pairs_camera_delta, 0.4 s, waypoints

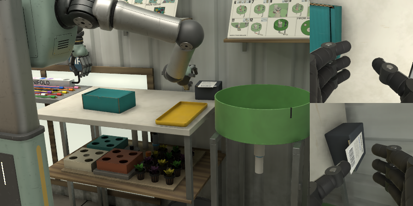R 167 -118 1882, 42 5 91, 7 -100 2, 29, tips 0 -24 145, 23 23 146, 0 23 147, -23 23 147. L -372 -150 2002, 4 96 28, -87 -10 47, 30, tips 0 24 145, 23 -23 146, 0 -23 146, -23 -23 147. Base. Camera 1371, -6 -96 -28

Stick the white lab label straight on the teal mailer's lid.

R: position x=+54 y=+43 z=+29 rotation rx=+5.4 ry=-0.3 rz=-1.9 grip=+1 thumb thumb_x=+0 thumb_y=+0 thumb_z=+0 index index_x=+0 index_y=+0 index_z=+0 middle middle_x=+0 middle_y=+0 middle_z=+0 ring ring_x=+0 ring_y=-1 ring_z=+0 | L: position x=+0 y=+0 z=+0 grip=+1 thumb thumb_x=+0 thumb_y=+1 thumb_z=+0 index index_x=+0 index_y=+0 index_z=+0 middle middle_x=+0 middle_y=+1 middle_z=+0 ring ring_x=+0 ring_y=+0 ring_z=+0 | base forward=+0 left=+0 turn_left=+0.0
